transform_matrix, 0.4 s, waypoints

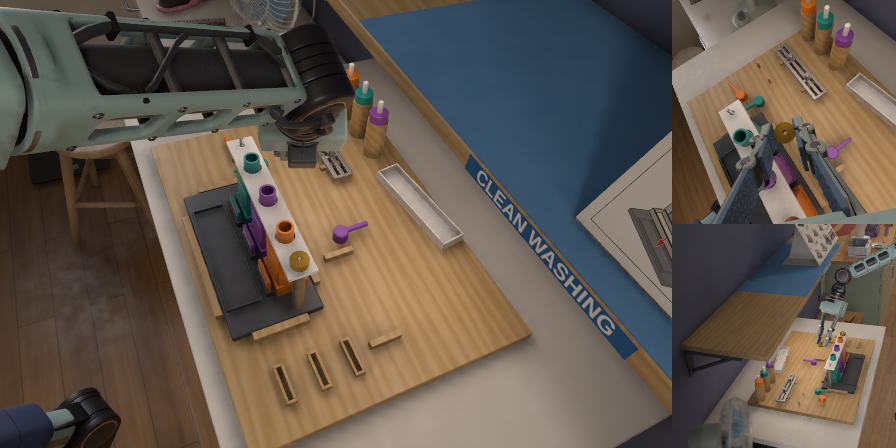R 598 -13 188, 36 44 -82, 77 -64 1, 25. Base. Camera 250 -398 671, 48 41 -78, 72 -69 8
matrix: 0.520 0.772 0.365 0.598 0.637 -0.635 0.436 -0.013 0.569 0.005 -0.823 0.188; gripper: 0.025
base: 0.000 0.000 0.000

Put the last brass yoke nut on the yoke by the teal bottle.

matrix: 0.294 0.933 0.207 0.576 0.766 -0.360 0.533 0.077 0.572 0.001 -0.820 0.186; gripper: 0.017
